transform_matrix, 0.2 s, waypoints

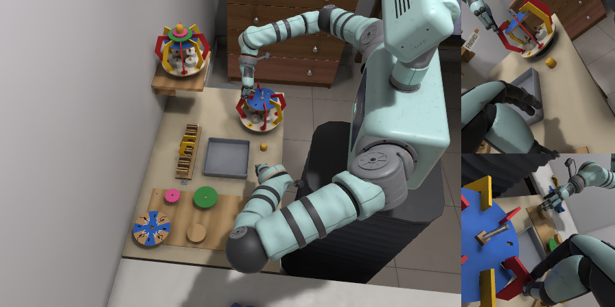R 438 -236 150, 23 14 -96, -31 95 6, 0, tips 13 32 104, 14 44 105, 4 34 56. L 290 76 91, 0 0 -100, -50 87 0, 65, tips 13 0 105, 18 -78 106, 4 -78 105. Base. Camera 243 674 1082, 15 -56 -81, -97 -25 0
right matrix: -0.923 -0.308 0.230 0.438 -0.282 0.949 0.138 -0.236 -0.261 0.062 -0.963 0.150; gripper: 0.000; thumb: 0.013 0.032 0.104; index: 0.014 0.044 0.105; middle: 0.004 0.034 0.056
left matrix: -0.865 -0.502 -0.002 0.290 -0.502 0.865 -0.002 0.076 0.002 -0.001 -1.000 0.091; gripper: 0.065; thumb: 0.013 0.000 0.105; index: 0.018 -0.078 0.106; middle: 0.004 -0.078 0.105
base: 0.000 0.000 0.000

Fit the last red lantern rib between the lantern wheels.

right matrix: -0.923 -0.308 0.230 0.438 -0.282 0.949 0.138 -0.235 -0.261 0.062 -0.963 0.146; gripper: 0.001; thumb: 0.014 0.039 0.102; index: 0.015 0.038 0.103; middle: 0.004 0.034 0.055
left matrix: -0.865 -0.502 -0.002 0.290 -0.502 0.865 -0.003 0.076 0.003 -0.001 -1.000 0.091
